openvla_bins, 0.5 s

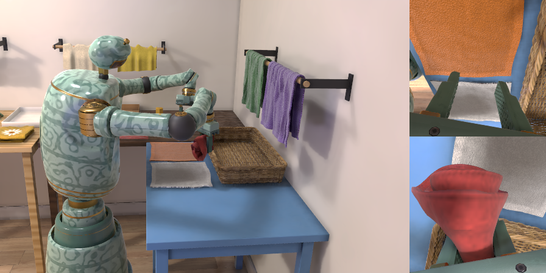R 7 48 1590, 3 92 38, -63 -28 72, 27. L -90 -79 1906, -9 100 -1, 99 9 -14, 47. Base. Camera 715, 4 -94 -33

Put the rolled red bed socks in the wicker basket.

128 128 128 128 128 128 62 128 128 128 128 128 128 109 128 145 128
